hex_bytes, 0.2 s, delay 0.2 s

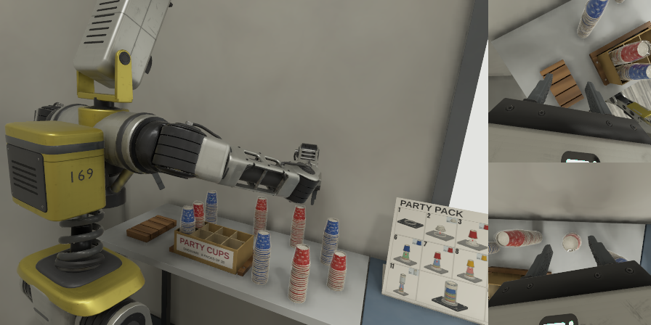R 239 365 1058, 7 92 39, 98 1 -18, 69. L -302 357 1117, 38 91 16, 40 0 -92, 63. Base. Camera 555, 2 22 98, 100 -7 0

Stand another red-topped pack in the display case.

7A97FD8F07FB80D7FD6A48008008008008008006D6800800800
